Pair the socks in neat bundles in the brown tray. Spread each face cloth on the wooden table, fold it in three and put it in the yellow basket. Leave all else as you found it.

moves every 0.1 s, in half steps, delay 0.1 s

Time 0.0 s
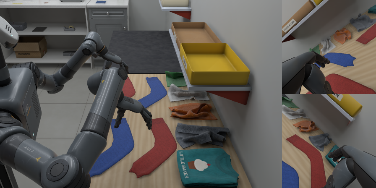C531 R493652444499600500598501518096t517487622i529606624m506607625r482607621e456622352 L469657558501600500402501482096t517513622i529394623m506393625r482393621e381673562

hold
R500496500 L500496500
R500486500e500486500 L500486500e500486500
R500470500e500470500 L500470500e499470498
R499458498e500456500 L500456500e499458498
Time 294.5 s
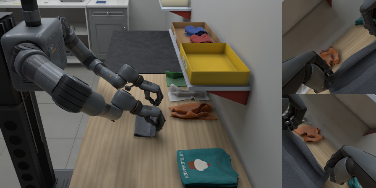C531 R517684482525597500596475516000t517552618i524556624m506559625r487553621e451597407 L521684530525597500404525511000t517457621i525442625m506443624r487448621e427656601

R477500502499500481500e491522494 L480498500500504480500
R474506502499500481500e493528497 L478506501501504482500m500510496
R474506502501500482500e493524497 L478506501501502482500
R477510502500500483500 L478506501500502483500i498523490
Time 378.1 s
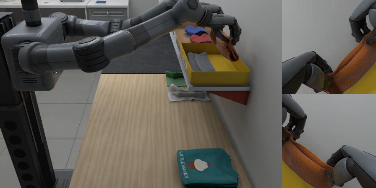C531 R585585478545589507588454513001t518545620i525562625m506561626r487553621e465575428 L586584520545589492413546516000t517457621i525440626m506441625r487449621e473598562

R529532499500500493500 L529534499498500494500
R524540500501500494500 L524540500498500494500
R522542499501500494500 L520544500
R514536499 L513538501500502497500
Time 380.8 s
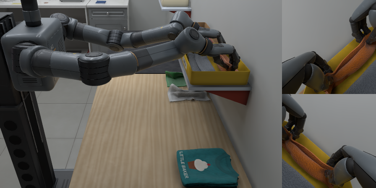C531 R587611478544590507589456513001t518545620i525562625m506561626r487553621e466586427 L588609520544589492412545517000t517457621i525440626m506441625r487449621e471613565

R490508500499500506500 L492508499502500506500
L496504501
hold
hold
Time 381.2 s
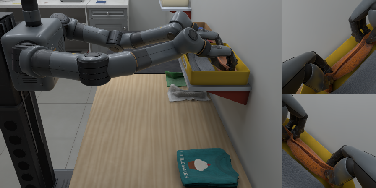C531 R585613478541591506590459513001t518544621i525562625m506561626r487553621e465586426 L586611520540591493410541517000t517457621i525440626m506442625r487449621e471613565

R500500500
hold
R500500500500500503500
L500500500500500503500
R498498501501500504500t502519491i498481493m500488495r500501500 L500498500501500504500t503478490i498520492m500510496r500498500
R497496502499500506500t500502499i499491497m500495497r500505500 L497498500502500506500t501495498i499509497m500504498r500494500
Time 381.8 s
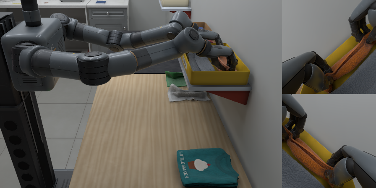C531 R585613478539592505591460513001t518544621i525562625m506561626r487553621e466586426 L586611520539592493410540517000t517457621i525440626m506442625r487449621e471613565

R497496502497500507500t499490503i500498499m500499499r499507500 L497496500500500507500t500508502i500500499m500498499r499492500
R497496502499500508500t498488503i500499499r499507500 L496496501500500507500t500508502i500502499m500500499
R496498501500500507500t499487502i500502499m500503499r499506500 L496498501500500507500t500513502i500497499m500495499r499493500
R496496501500500507500t499491501i500502500m500502500r500503500 L496498501500500507500t500508501i500498499m500498500r500497500
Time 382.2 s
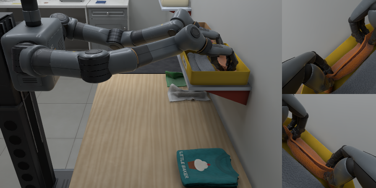C531 R584612479535594505593465513008t517536623i525560625m506560625r486559621e466584428 L585611520535594493408535517006t517463623i525440625m506440625r486442621e472610564

R494496499499500508500i500504500m500505500r500504500 L494496499503500508500t500508500i501494499m500495500r499494500
R493494500499500508500t500498500 L493496500503500508500t500503499i500496500
R493496500499500508500 L493496500501500509500t500501500
R491496501499500508500t501499500i500502500m500502500r500503500 L491496501501500509500t500501500i500497501m500497500r500497500
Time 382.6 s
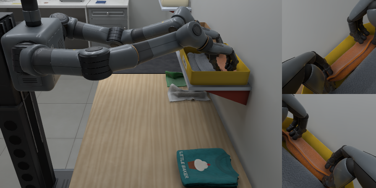C531 R583612479528596504595471514021t516528624i525564624m506565625r486565621e467582430 L583611520529596495406529518021t517472623i525435624m506436624r486435621e472607563

R488496501498500511500t500498500i500503500m500502500r500503500 L487496499503500510500t500502500m500497500r500497500
R484496502497500512500t500498500m500502500 L483496500501500512500
R478496501497500512500 L480494500501500512500r500499500
R476498500498500511500t500498500i500502500m500502500r500502500 L477496502504500512500t500502500i500498500m500498500r500498500
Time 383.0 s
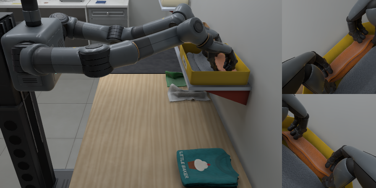C531 R580611479522598503597478514024t517527624i525567624m506567625r486567621e467581431 L581610520522597495404522518025t517474623i525433625m506433624r486432621e473605562

R478496501500500510500t500498500m500502500 L478494501503500510500
R480494500499500508500 L480494500501500509500
R483492500 L483492500
R486486501 L486488501
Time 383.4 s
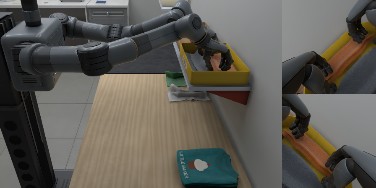C531 R575610479514599502598486514028t517525624i526569624m506569625r485569621e466579429 L576609520514599497403514518028t517475623i526431625m506431624r485430621e473605562

R488478501 L488480501
R488468501 L490470500
R490460500e496476501 L490458500
R492456499i500501500 L490456500t500501500
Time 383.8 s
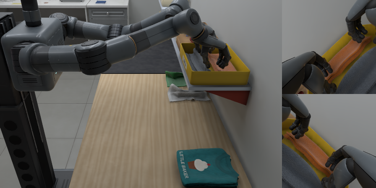C531 R573605479514599502598486514028t517524624i526569624m506569625r485569621e465576428 L573604520514599497403514518028t517475623i526431625m506431624r485430621e473603562

R494460499 L493460500
R496470501 L497470500
R498484501 L500484500
hold
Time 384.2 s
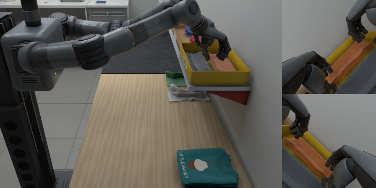C531 R572597479514599502598486514029t517524624i526570624m506569625r485569621e464573429 L572596520514599497403514518029t517476623i526431625m506431624r485430621e473598562

hold
hold
R493490500 L493490500
R483480500500502500500 L484480502
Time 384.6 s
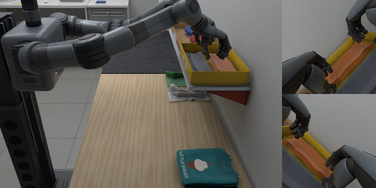C531 R572597479514599502598486514029t517524624i526570624m506569625r485569621e464573429 L572596520514599497403514518029t517476623i526431625m506431624r485430621e473599562

R471470501 L470468502
R461466501500502500500 L461466504
R454472501501502502500 L455472506
R450484502 L450484506501500502500
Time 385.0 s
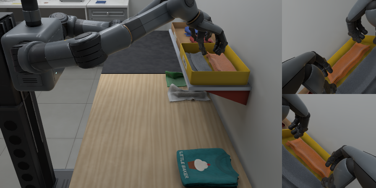C531 R566592479514599502598486513029t517524624i526570624m506569625r485569621e462571426 L567591520514599497403514518029t517476623i526431625m506431624r485430621e473600563

R442496502 L444494508502502503500
R435502503500500503500e467488462 L438500513
R426502504498500504500 L430504516501502504500e492540530
R419502507499500506500 L424504521501502504500
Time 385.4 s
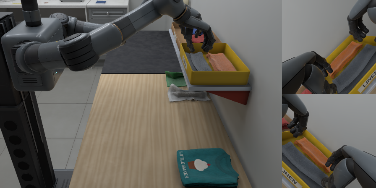C531 R552590479513599502598487512029t517524624i526570624m506569625r485569621e454568416 L553589523513599498403513519029t517476623i526431625m506431624r485430621e472609570

R420504509499500506500 L423504526501502504500
R425508505499500506500 L425506530502502506500
R435508505499500506500 L432508529502504506500
R446510507 L440508529502504506500
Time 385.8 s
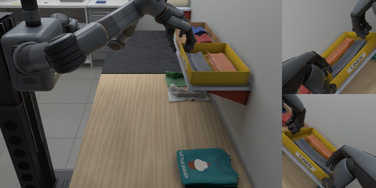C531 R535591481510599501599490512029t517524624i526570624m506569625r485569621e447568409 L537590528511599498403511521029t517476623i526431625m506431624r485430621e470617575

R457514512 L447512536501504504500e488520541
R465522513 L453520541501504504500e482516567
R470534520 L457532553501504504500e473516589
R473548527501498502500 L461542563501504504500e461516603
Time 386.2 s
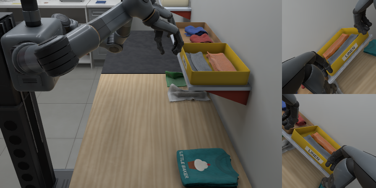C531 R527594482509600501599491512029t517524624i526570624m506569625r485569621e445568407 L527593535509600499403509523029t517476623i526431625m506431624r485430621e467620583

R475562533 L465554570500504503500e445516614
R477568534 L465560575500504503500e430512618
R478576538500498500500 L465566577500506503500e414506617
R481580541 L466568579500506503500e407512600
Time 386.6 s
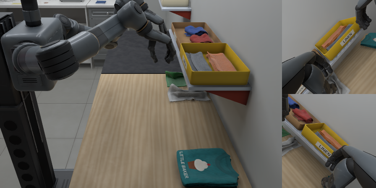C531 R521608490508600501599491513029t517524624i526570624m506569625r485569621e447572407 L518605551507600499404507526029t517476623i526431625m506431624r485430621e451624613

R485584543500498500500 L469570577500506503500e407528570
R487582544 L471568573500504503500
R492578543500498500500 L475564568500504503500
R493574542500496500500e532530526 L474560563501504502500
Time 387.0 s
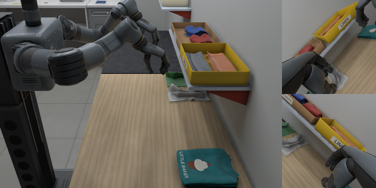C531 R518624498509600501599491514029t517524624i526570624m506569625r485569621e452577410 L512618566506600498405506530029t517476623i526431625m506431624r485430621e436629623

R499566543 L474550556501504502500
R502558540500498500500 L475542548501504502500
R500536524 L486526528
R500512507
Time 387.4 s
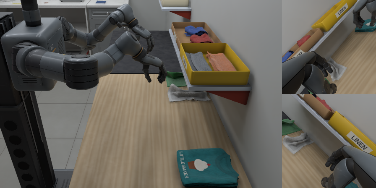C531 R517638507508600501598492516029t517524624i526570624m506569625r485569621e459584416 L506630578505600498406505533029t517476623i526431625m506431624r485430621e420636627

hold
hold
hold
hold
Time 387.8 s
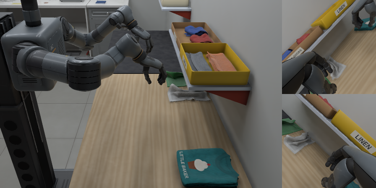C531 R517640508508600501598492516029t517524624i526570624m506569625r485569621e460585417 L506631579505600499406505533029t517476623i526431625m506431624r485430621e418636627

R500498503
hold
hold
R500500500
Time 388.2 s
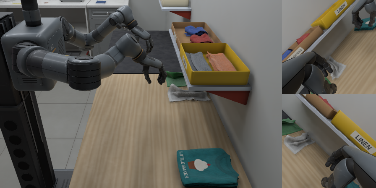C531 R517640509508600501598492516029t517524624i526570624m506569625r485569621e460585417 L506631579505600499406505533029t517476623i526431625m506431624r485430621e419636627

hold
hold
R506526518502498499500 L490520517500504500500
R510552537500496497500 L481538536498506501500
R515564548500496497500 L476546545498506501500
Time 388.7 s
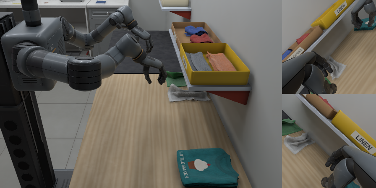C531 R518643511509600502598491517029t517524624i526570624m506569625r485569621e462589420 L505634581505600499406505535029t517476623i526431625m506431624r485430621e413638627

R519560553500498497500e530534548 L477544546501504502500
R520558552500498497500e528532552 L478542541501504502500
R524554550501496494500e525532551 L480538537500504500500
R526556550 L481536536500504500500
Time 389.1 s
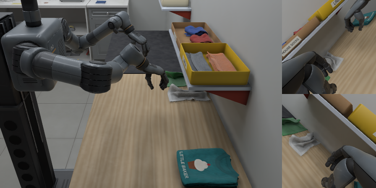C531 R522655521510599502598490519029t517524624i526570624m506569625r485569621e467594428 L500642589504600498407504538029t517476623i526431625m506431624r485430621e405641627

R528554552502498496500 L482536533501504502500
R529550553502498496500 L484532532501504502500
R530546552502496496500 L484532529e463500490
R531542549502496496500 L483528525500502500500
